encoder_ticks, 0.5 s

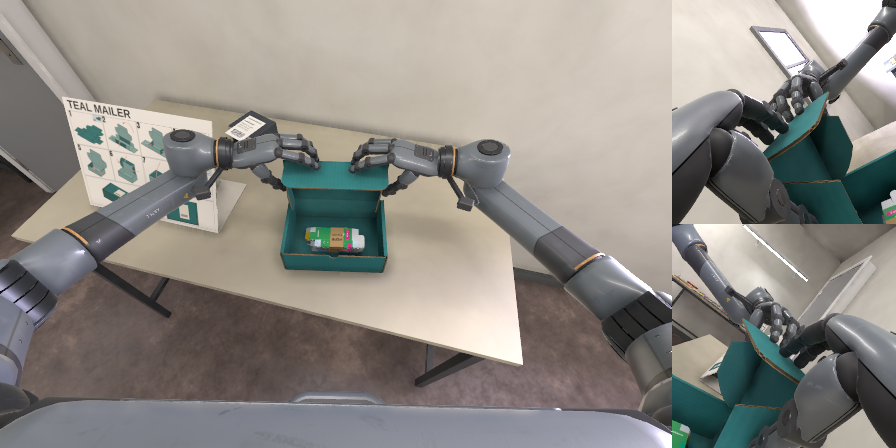R joints 27 45 -37 80 -44 54 86, 563 -70 1029, 13 66 -74, 14 73 67, 85, tips 17 -3 124, 28 99 125, 6 98 124, -17 98 121. L joints 33 51 -46 77 -32 56 80, 571 95 1030, 11 -66 -75, -11 74 -67, 85, tips 16 3 123, 28 -98 125, 6 -98 124, -17 -98 121. Torso joints 747. Base. Head 1 55. Camera 122 1 1490, 57 1 -82, 2 -100 0
2354,2562,1631,2956,1548,2660,3031,85,17,-3,124,28,99,125,6,98,124,-17,98,121,2418,2633,1530,2924,1683,2681,2959,85,16,3,123,28,-98,125,6,-98,124,-17,-98,121,747,0,0,2048,2060,2676

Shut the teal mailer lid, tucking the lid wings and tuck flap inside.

2245,2579,1654,3054,1521,2629,3012,70,17,1,125,28,96,125,6,97,125,-17,93,121,2312,2668,1550,3030,1676,2641,2924,83,18,2,124,28,-98,125,6,-98,125,-17,-98,121,747,0,0,2048,2060,2676
